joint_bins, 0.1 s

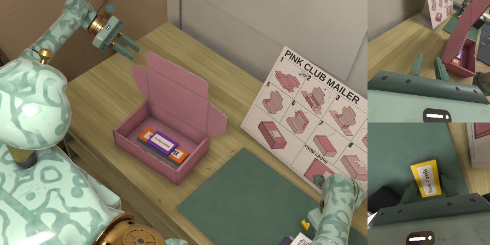R joints 72 58 -83 69 109 -88 -27, 506 -463 24, 0 0 -100, 90 -43 0, 58. L joints 59 35 -23 54 131 -105 -41, 611 282 181, 23 -83 -51, -96 -27 0, 30. Torso joints 384. Base. Camera -123 -482 1118, 50 38 -78, 61 -79 0

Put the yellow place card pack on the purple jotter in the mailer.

128 128 128 128 128 128 128 129 128 128 128 128 128 128 128 71 128 128 128 128
